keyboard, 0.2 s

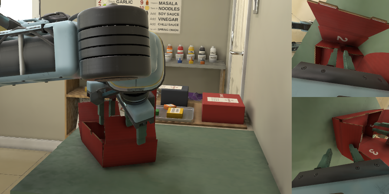R -15 287 964, 3 84 54, -45 -47 76, 55. L -108 326 1195, 1 100 0, 93 -1 38, 20. Base. Camera 1192, 1 20 98, 100 -4 0

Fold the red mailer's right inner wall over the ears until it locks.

R> a4 f1 w8 i1 L> z3
